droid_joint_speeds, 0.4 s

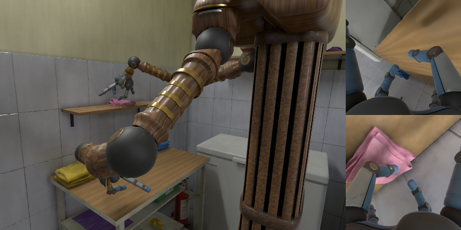R joints 19 70 -63 81 35 -86 48, 944 -55 470, 61 0 -79, 79 0 61, 40, tips 0 -30 179, 146 0 157, 0 30 179, -146 0 158. L joints 94 56 -117 103 96 -64 -84, 474 285 110, 0 -71 -71, 0 71 -71, 40, tips 0 29 179, 145 0 159, 0 -30 179, -146 0 158. Torso joints 524. Base. Camera -211 897 592, 56 -81 -17, -82 -58 3

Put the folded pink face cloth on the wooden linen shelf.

[-0.05, 0.03, -0.03, -0.16, 0.02, 0.11, -0.03, 0.80, 0.000, 0.000, 0.000, 0.000, 0.000, 0.000, 0.000, 0.000, 0.000, 0.000, 0.000, 0.000, 0.00, 0.00, 0.00, 0.00, 0.00, 0.00, 0.00, 0.79, 0.000, 0.000, 0.000, 0.000, 0.000, 0.000, 0.000, 0.000, 0.000, 0.000, 0.000, 0.000, 0.000, 0.000, 0.000, 0.000]
